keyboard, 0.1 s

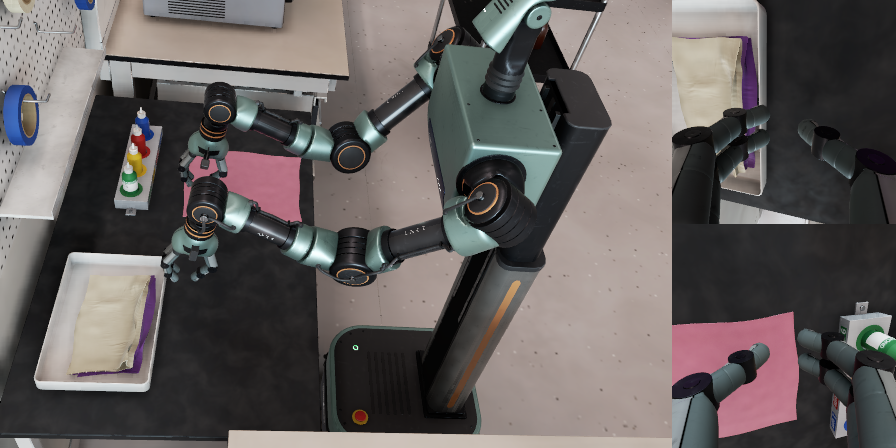R -170 1158 1170, -20 98 -2, -98 -20 -4, 24, tips 0 -21 145, 12 20 147, -12 20 147. L -161 1159 887, -20 98 1, 98 20 4, 24, tips 0 21 145, 12 -20 147, -12 -20 146. Base. Camera 1288, 10 73 67, 99 -14 0

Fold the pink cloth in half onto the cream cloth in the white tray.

R> w1 x1 L> w1 B -11 -29 0.0
